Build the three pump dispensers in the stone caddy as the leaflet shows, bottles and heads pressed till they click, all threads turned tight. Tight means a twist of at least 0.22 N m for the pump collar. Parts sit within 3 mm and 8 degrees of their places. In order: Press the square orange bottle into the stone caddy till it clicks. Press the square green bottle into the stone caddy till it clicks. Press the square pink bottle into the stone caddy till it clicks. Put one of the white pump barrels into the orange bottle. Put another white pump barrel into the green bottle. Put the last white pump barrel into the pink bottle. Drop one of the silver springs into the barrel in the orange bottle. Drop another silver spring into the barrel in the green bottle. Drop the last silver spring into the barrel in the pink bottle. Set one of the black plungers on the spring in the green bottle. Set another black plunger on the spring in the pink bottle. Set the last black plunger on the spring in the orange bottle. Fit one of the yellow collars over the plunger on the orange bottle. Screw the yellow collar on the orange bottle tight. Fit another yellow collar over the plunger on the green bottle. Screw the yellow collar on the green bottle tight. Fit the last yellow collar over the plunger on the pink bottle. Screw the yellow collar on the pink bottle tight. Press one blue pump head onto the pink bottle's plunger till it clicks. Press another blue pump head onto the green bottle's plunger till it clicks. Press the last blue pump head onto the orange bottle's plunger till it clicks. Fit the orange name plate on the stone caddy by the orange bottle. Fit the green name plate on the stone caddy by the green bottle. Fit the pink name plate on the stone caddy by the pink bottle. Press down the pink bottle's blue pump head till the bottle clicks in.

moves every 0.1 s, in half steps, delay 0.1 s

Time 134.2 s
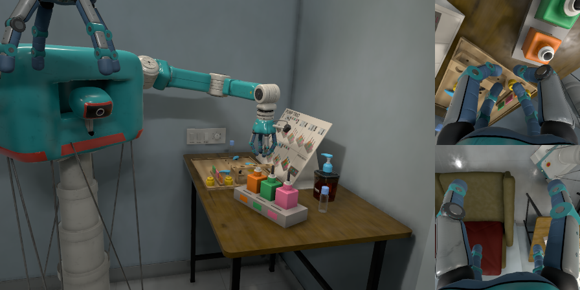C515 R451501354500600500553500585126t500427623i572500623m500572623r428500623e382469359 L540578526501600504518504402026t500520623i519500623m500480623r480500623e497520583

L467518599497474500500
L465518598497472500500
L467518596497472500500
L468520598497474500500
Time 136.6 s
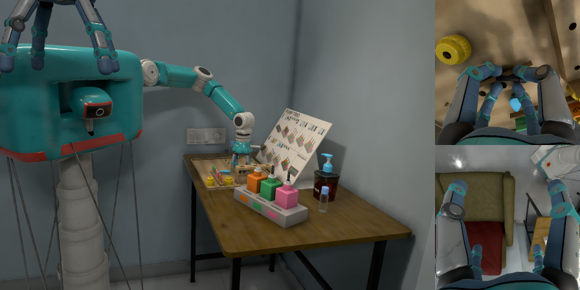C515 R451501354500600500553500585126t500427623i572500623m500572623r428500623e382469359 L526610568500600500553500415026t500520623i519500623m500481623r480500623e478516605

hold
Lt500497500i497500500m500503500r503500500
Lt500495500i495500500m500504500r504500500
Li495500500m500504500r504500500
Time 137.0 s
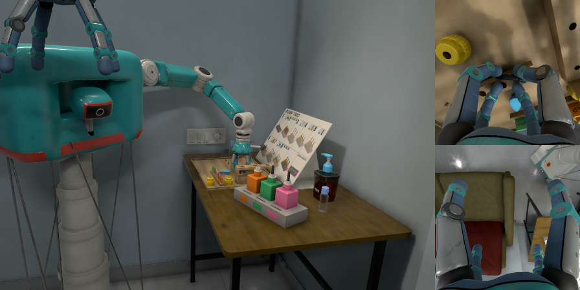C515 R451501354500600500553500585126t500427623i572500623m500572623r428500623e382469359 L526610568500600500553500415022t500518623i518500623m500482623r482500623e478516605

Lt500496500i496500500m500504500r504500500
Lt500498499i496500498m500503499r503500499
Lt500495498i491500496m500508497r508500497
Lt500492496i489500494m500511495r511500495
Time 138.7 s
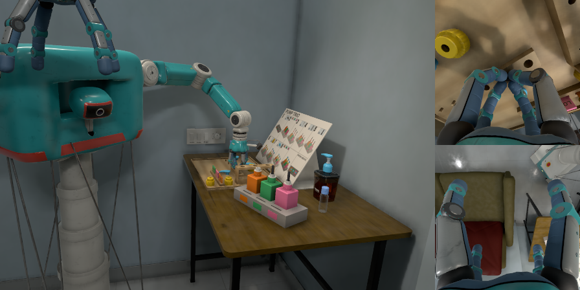C515 R451501354500600500553500585126t500427623i572500623m500572623r428500623e382469359 L523608570500600500537500407008t500511621i510500621m500489621r489500621e477512606

L489498506500536500500i491500495m500508496r506500497
L489498506500536500500
L490498504500536500500r507500497
L490498504500536500500
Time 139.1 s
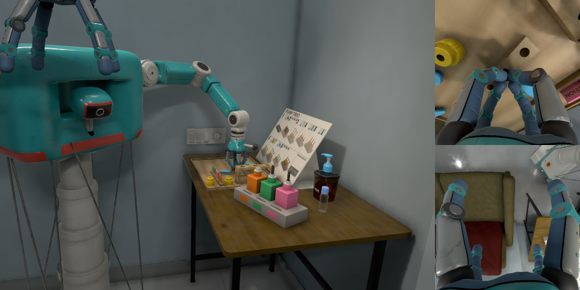C515 R451501354500600500553500585126t500427623i572500623m500572623r428500623e382469359 L521608571500600500509500400008t500511621i510500621m500489621r490500621e476510607

L489498506500536500500t500495497m501508495
L490496507500536500500m501508495
L490496507500536500500m501508495
L489498506500536500500t500496498i490500494m501509495
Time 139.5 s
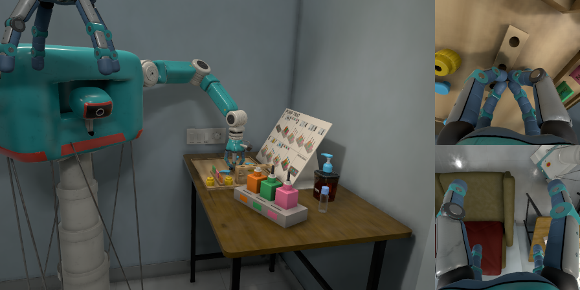C515 R451501354500600500553500585126t500427623i572500623m500572623r428500623e382469359 L518608572500600500482500402007t500510621i510500621m500489621r490500621e475508608

L489498506500536500500m501509495
L490498504500536500500m501509495
L490498504500536500500m501509495
L489498506500534500500m501509495
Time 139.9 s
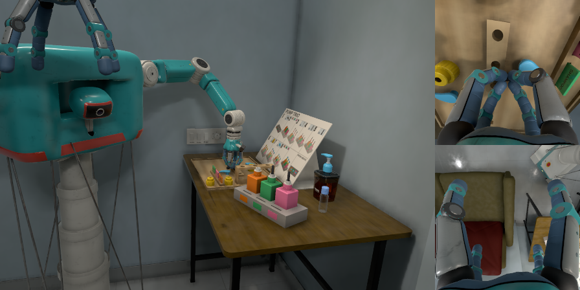C515 R451501354500600500553500585126t500427623i572500623m500572623r428500623e382469359 L516608573500600500455500411007t500510621i510500621m500489621r490500621e474507608

L489498506500534500500m501509495
L489498506500536500500m501509495
L490498507500536500500m501509495
L492498506500536500500m501509495
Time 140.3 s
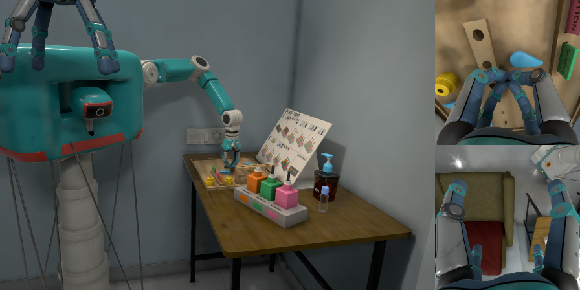C515 R451501354500600500553500585126t500427623i572500623m500572623r428500623e382469359 L514608574500600500433501426007t500510621i510500621m500489621r490500621e474505608

L490498504499536501500m501509495
L489498506500536500500m501509495
L489496506500536500500m501509495
L489496506500536500500m502509495
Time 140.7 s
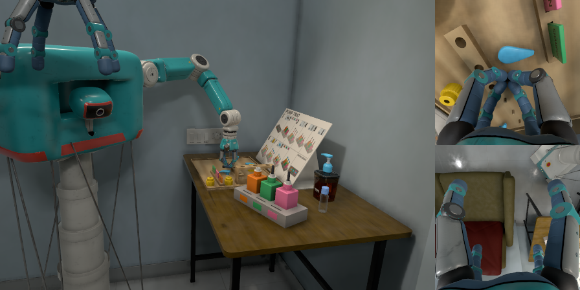C515 R451501354500600500553500585126t500427623i572500623m500572623r428500623e382469359 L512608575500600500415500448007t500510621i510500621m500489621r490500621e473503609

L490498504500534500500m502509495
L490498504500534500500m502509495
L489498506500536500500i490499494m502509495r507499496
L489498506500536500500i490499494m502509495r507499496
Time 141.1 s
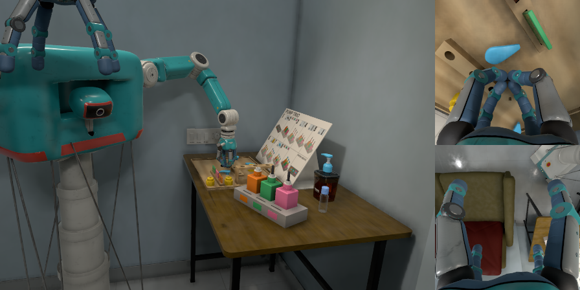C515 R451501354500600500553500585126t500427623i572500623m500572623r428500623e382469359 L510608576500600500404500473007t500510621i510500621m500489621r490500621e473501609

L490498507500536500500i490499494m502509495r507499496
L490498507500536500500t500497498i490499494m502509495r507499496
L490498504500536500500t500497499i490499494m502509495r507499496
L490498504501536501500i490499494m502509495r507499496
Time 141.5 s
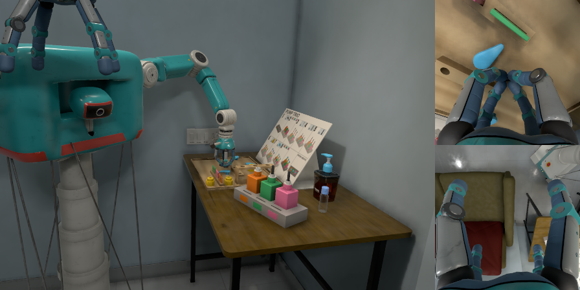C515 R451501354500600500553500585126t500427623i572500623m500572623r428500623e382469359 L508608577500600500400500500007t500510621i510500621m500489621r490500621e472499609

L489498506501536501500i490499494m502509495r507499497
L489498506500536500500i490499494m502509495r507499496
L492496506500534500500i490499494m502509495r507499496
L492498506500534500500i489499494m502509495r507499496
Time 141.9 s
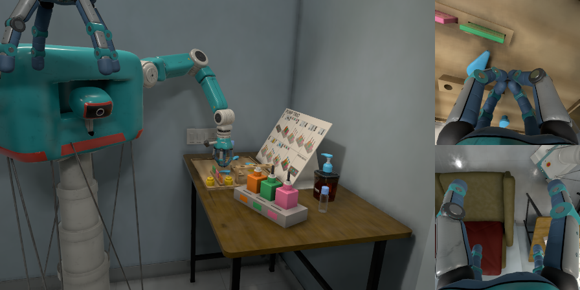C515 R451501354500600500553500585126t500427623i572500623m500572623r428500623e382469359 L506608578500600500404500527008t500510621i510500621m500489621r490500621e472498609

L489498506500536500500i489499494m502509495r507499496
L489498506500536500500i490499494m502509495r506499496
L485502507500524500500i489499493m502509495r506499496
L483508509500512500500i489499493m502509495r506499496
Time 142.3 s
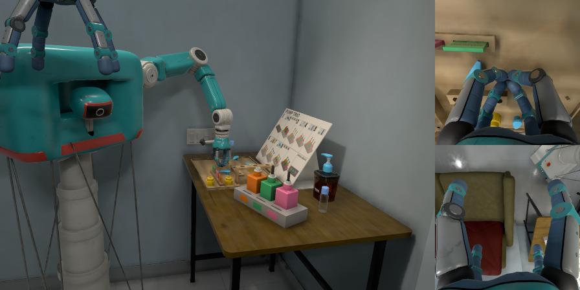C515 R451501354500600500553500585126t500427623i572500623m500572623r428500623e382469359 L503609580500600500413500550008t500510621i510500621m500489621r490500621e472496609

L489512506500506500500i490499494m502509495r507499497
L496514501i490499494m502509495r507499497
L499514501i490499494m502509495r507499497
L500514503i490499494m502509495r506499496
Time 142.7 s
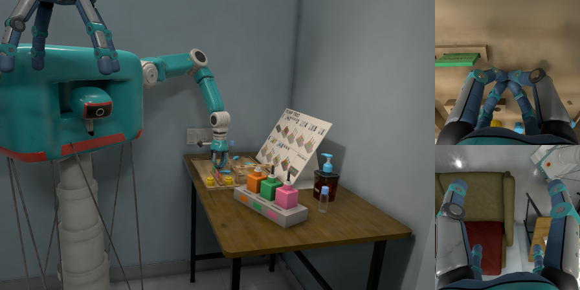C515 R451501354500600500553500585126t500427623i572500623m500572623r428500623e382469359 L502612580500600500415500552008t500510621i510500621m500489621r490500621e471499609

L500508500i490499494m502509495r506499496
L500502500i489499494m502509495r506499497
Li490499494m502509495r506499497
Li489499494m502509495r506499497
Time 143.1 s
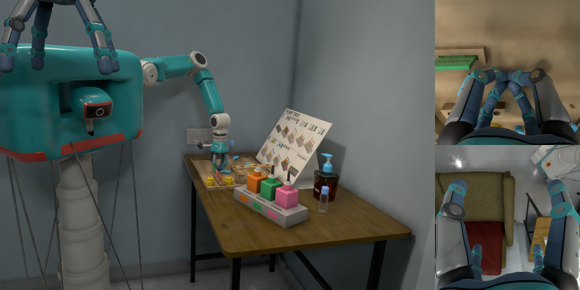C515 R451501354500600500553500585126t500427623i572500623m500572623r428500623e382469359 L502613580500600500415500552009t500511621i510500621m500489621r489500621e471500610

Lt500498499i492499495m502507496r505499498
Lt500499499i497500498m501503498r502500499
L499502501t500501500i501500500m500499500r499500500
L499500501t500502500i502500500m500498500r498500500
L499496501t500503500i503500500m500497500r497500500
L499484501t500505500i504500500m500496500r495500500
L500470500t500508501i509500501m500492501r491500501
L499454499t500507502i508500502m500493502r493500502
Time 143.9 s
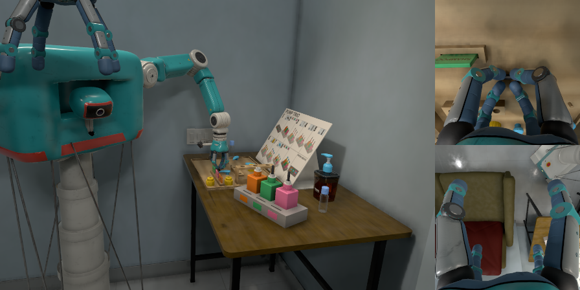C515 R451501354500600500553500585126t500427623i572500623m500572623r428500623e382469359 L502610580500600500415500552018t500516621i515500621m500484621r484500621e471497609

L499448499r495500502
L500458500i503500501m500497501r497500501
L500472500t500501501i502500501r498500501
Lt500501500
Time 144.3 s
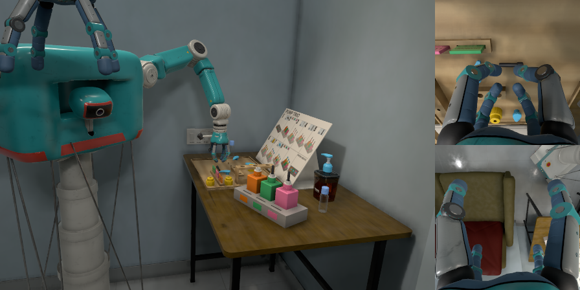C515 R451501354500600500553500585126t500427623i572500623m500572623r428500623e382469359 L502602580500600500415500552028t500521623i520500623m500479623r479500623e471488607

hold
L499498501
hold
Li501500500m500499500
Lt500506502i510500503m500493502r490500503
Lt500522505i532500504m500478505r471500505
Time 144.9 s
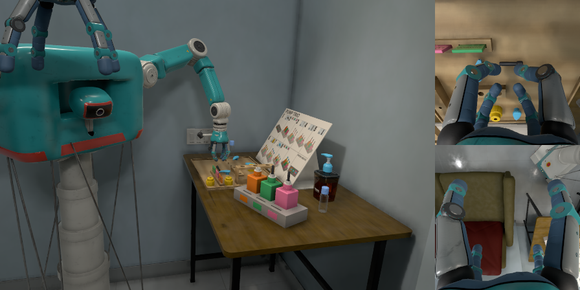C515 R451501354500600500553500585126t500427623i572500623m500572623r428500623e382469359 L502602580500600500415500552032t500523623i523500624m500477623r477500624e471487607

Lt500536504i550500498m500461503r448500498
Lt500541498i557500487m500457498r438500484
Lt500529495i540500487m500468495r453500482
Lt500517496i528500485
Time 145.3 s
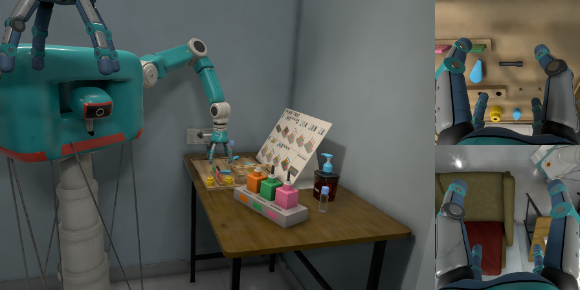C515 R451501354500600500553500585126t500427623i572500623m500572623r428500623e382469359 L502602580500600500415500552118t500566625i581500619m500434625r415500617e471487607

Lt500507498r489500492
Li509500493
Lt500497500m500503500r498500498
L500492503500496500500t500487500m500512500
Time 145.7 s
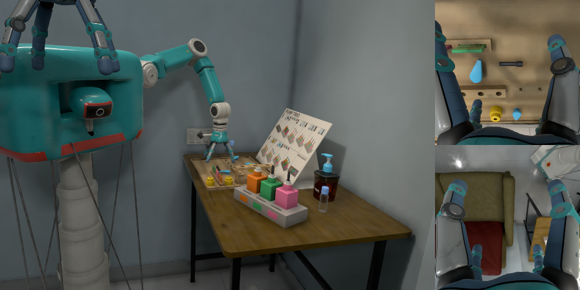C515 R451501354500600500553500585126t500427623i572500623m500572623r428500623e382469359 L502602580500600500415500552126t500572623i596500609m500428623r405500609e471487607

L500488506500490500500m500512500r499500499
L500492506500480500500t500490499m500511499
L499496504500470500500t500494499m500511499
L499498501499466499500t500495500m500511500
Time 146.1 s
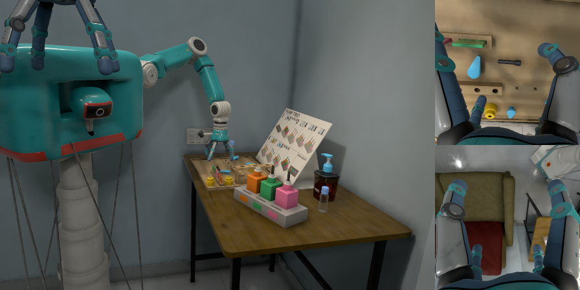C515 R451501354500600500553500585126t500427623i572500623m500572623r428500623e382469359 L502600581500600500408500539100t500557623i597500608m500444623r405500610e471486606

L499498501499464499500t500495500m500512500
L499498501500464500500t500494500m500513498
L499498501500466500500t500493500m500512495
L500498500500466500500t500492500m500512491
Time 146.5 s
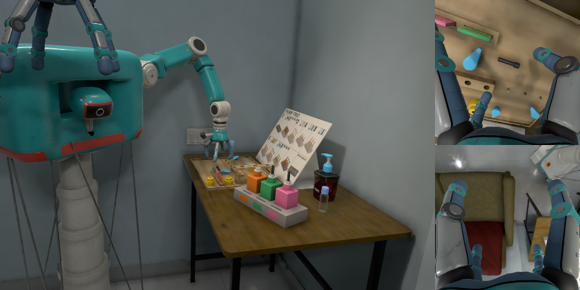C515 R451501354500600500553500585126t500427623i572500623m500572623r428500623e382469359 L502600581500600500401500513078t500550623i597500608m500459621r405500610e471485606

L499498501500464500500t500492499m500513490
L499498501500464500500t500492497m500511493
L500498503500466500500t500491494m500511496
L500502503500474500500t500489492m500510499
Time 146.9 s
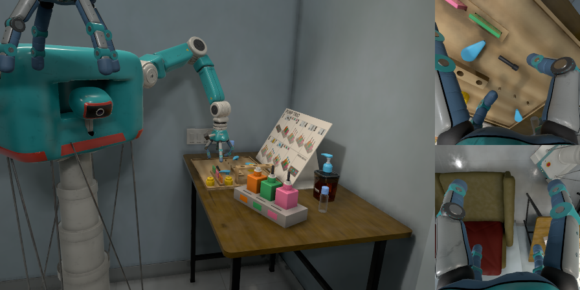C515 R451501354500600500553500585126t500427623i572500623m500572623r428500623e382469359 L502600582500600500401500485053t500540620i597500608m500473612r405500610e471486606

L499504501499482499500t500488491m500506500
L499502501499490499500t500490494m500505500
L499500501500496500500t500493497m500505500
Lt500494499
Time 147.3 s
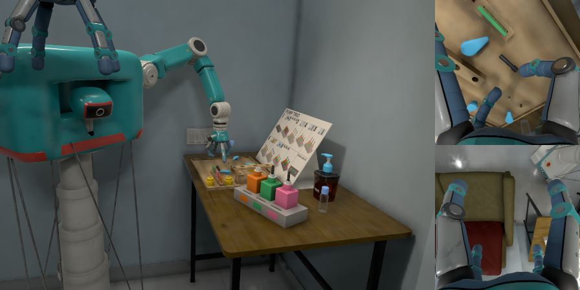C515 R451501354500600500553500585126t500427623i572500623m500572623r428500623e382469359 L502601582500600500403500476033t500527612i597500608m500480611r405500610e471486606

Lt500495500
Lt500494500
Lt500498499m500502499
L499498499t500496498i498500502m500506497r501500500
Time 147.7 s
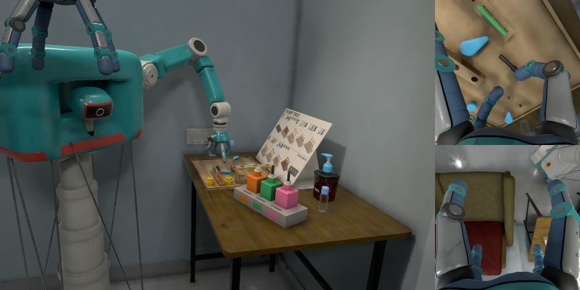C515 R451501354500600500553500585126t500427623i572500623m500572623r428500623e382469359 L502601582500600500403500476024t500520611i597500608m500483611r405500610e471486606

L500498497t500500499i499500500m500500499r498500498
Lt500498499i499500501m500502498r499500499
Lt500498501i501500499m500497501r497500497
Li503500497r497500497
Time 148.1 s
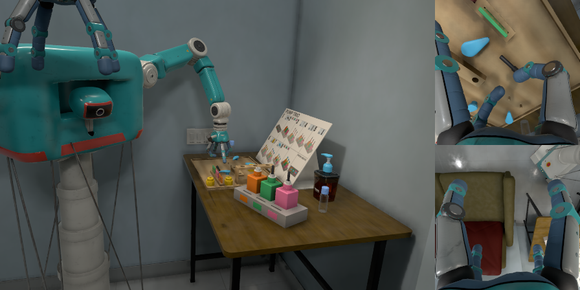C515 R451501354500600500553500585126t500427623i572500623m500572623r428500623e382469359 L502601581500600500403500476020t500518610i594500610m500485609r407500611e471487606

Li502500498
L499506501i502500498
L499526504m500499501
L497546506500498500500
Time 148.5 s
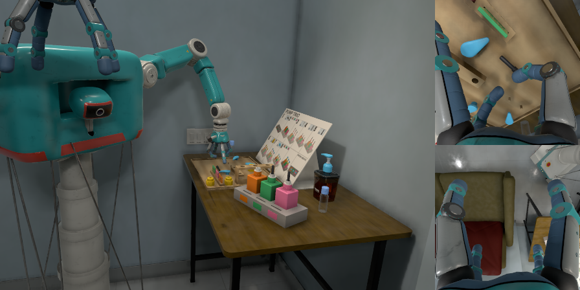C515 R451501354500600500553500585126t500427623i572500623m500572623r428500623e382469359 L502604582500600500403500476021t500517611i594500610m500483611r407500611e471490607

L499556504
L499552501
L499540501
L499524501
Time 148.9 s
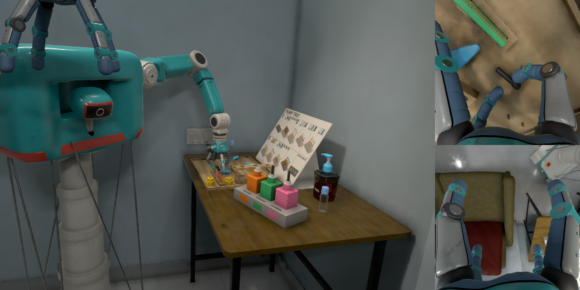C515 R451501354500600500553500585126t500427623i572500623m500572623r428500623e382469359 L502616582500600500403500476021t500517611i594500610m500483611r407500611e471502610

L499510501
Lr498500498
hold
Lr497500497
hold
Lt500501501r496500497
L499504501m500499501r496500496
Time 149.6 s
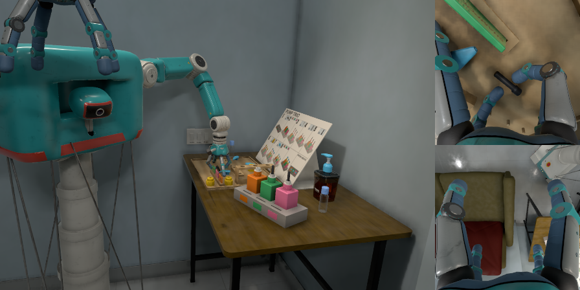C515 R451501354500600500553500585126t500427623i572500623m500572623r428500623e382469359 L502617582500600500403500476020t500517610i594500610m500483611r407500611e471503610

Lt500501502r495500494
Lm500499502r498500498
hold
Lr501500501
